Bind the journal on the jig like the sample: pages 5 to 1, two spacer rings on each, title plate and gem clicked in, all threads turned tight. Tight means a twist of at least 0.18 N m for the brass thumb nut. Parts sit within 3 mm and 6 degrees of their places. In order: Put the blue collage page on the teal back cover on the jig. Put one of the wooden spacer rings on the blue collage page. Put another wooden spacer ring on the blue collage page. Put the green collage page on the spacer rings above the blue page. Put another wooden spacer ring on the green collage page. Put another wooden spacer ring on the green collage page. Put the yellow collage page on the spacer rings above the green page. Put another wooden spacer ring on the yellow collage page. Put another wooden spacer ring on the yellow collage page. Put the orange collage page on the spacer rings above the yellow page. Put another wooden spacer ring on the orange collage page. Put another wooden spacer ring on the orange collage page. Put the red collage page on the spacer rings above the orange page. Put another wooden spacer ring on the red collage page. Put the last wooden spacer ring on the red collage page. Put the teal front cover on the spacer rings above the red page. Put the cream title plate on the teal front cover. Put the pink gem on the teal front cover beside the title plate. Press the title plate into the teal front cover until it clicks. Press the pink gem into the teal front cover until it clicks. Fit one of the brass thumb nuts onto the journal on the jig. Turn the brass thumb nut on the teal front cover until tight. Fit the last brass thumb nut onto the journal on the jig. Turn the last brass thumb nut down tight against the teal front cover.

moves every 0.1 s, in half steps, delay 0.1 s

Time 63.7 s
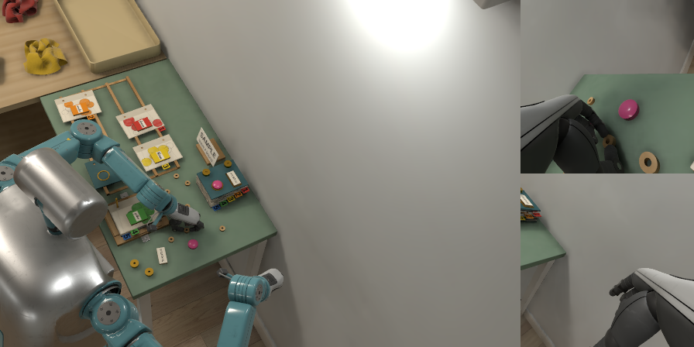C556 R549874404500600500577500564072t515488623i516606624m506544574e511845320 L493919472500600500400500492006t517468606i518439608m507456569e413868518

Li500500499
Lt500501500i500499500
Lt500502500i500498500
Lt500503500i500497500
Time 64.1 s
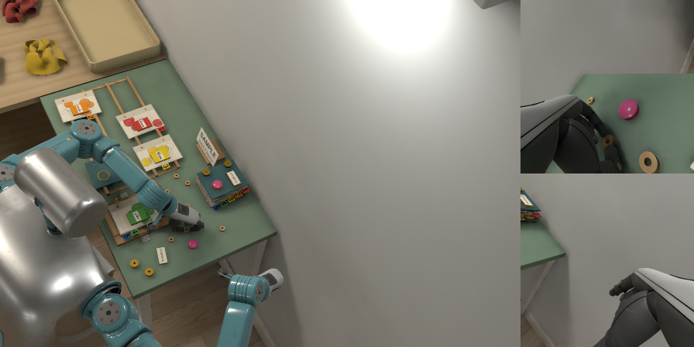C556 R549874404500600500577500564072t515488623i516606624m506544574e511845320 L493919472500600500400500492007t517469606i518438608m507456569e413868518

hold
Lt500501500
hold
L502500500500510500500
L502498500500530500500
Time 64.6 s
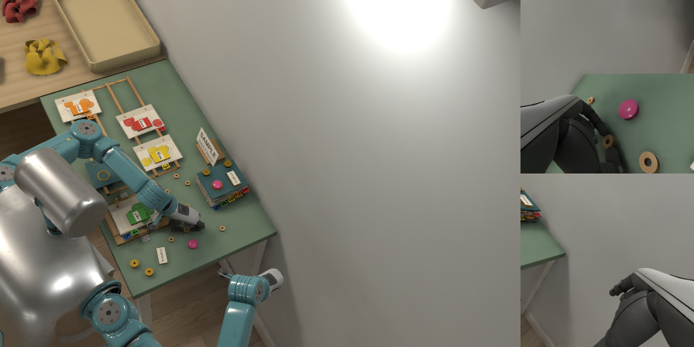C556 R549874404500600500577500564072t515488623i516606624m506544574e511845320 L493919472500600500400500492011t517471606i518435607m507456569e413868518

L502498500500544500500m500500501e490478515
L502500500500550500500m500500502
L502502500500540500500m500500503
L500504500500520500500m500500503
